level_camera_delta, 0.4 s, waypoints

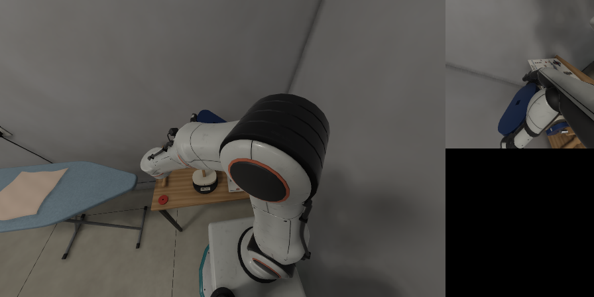R -41 437 509, 15 1 99, 91 39 -14, 136, tips 22 -22 169, 32 170 167, 5 161 174, -22 181 159, -49 163 134. Base. Camera 920, 0 76 64, 100 0 0

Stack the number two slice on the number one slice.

R447540476492475460500t500506502i500500500m501490502l500500500 B500500500
